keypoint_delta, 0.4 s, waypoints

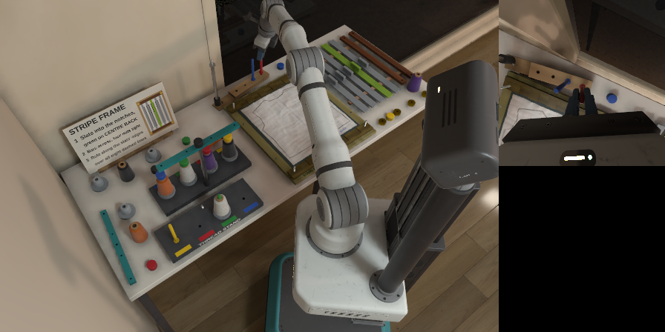R 6 1084 1285, -19 98 9, 42 0 91, 9. Base. Camera 1998, -3 82 57, 100 4 0

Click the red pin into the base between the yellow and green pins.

R519450454502500509495500493 B501500500
